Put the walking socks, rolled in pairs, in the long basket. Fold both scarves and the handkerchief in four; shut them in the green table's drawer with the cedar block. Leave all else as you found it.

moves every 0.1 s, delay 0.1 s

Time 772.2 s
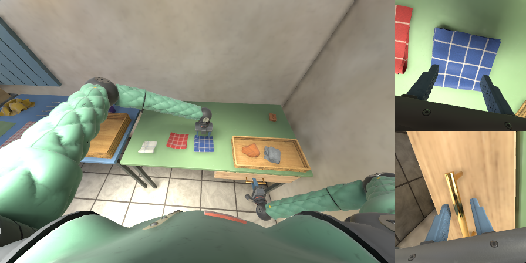C552 R601745328506534594502406534033e667621279 L510696390500600500600500497069e402581361 E500552

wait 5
R499498499
R499498497
R499498495500499500500
R499498492
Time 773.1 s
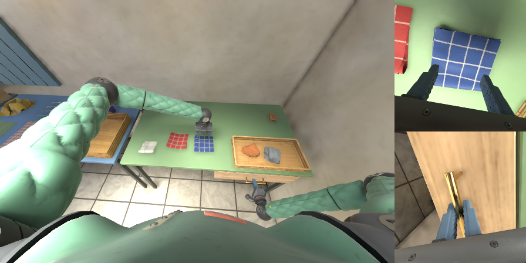C552 R601745328506534594502406534012e667621279 L510696390500600500600500497069e402581361 E500552

R499498490e499500502
R499498488e499501502
R499498488
R499498487 L499498499
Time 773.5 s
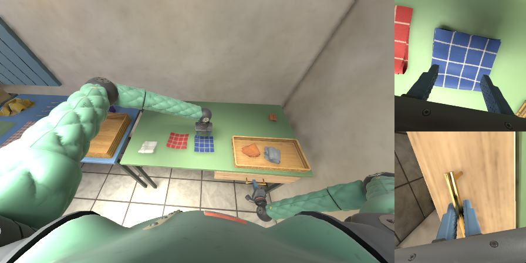C553 R601745326506534594502406534012e667621279 L510696390500600500600500497069e402581361 E500552

R499498488
R499498488
R499498488
R499498488
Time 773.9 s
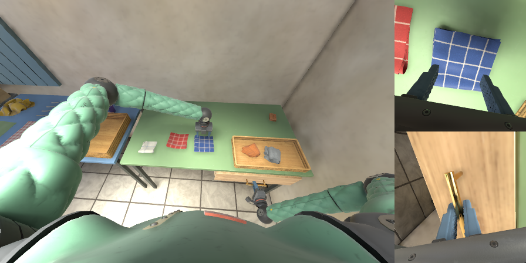C553 R601745323506534594502406534012e667622278 L510696390500600500600500497069e402581361 E500552

R499498488
R499498489
hold
hold
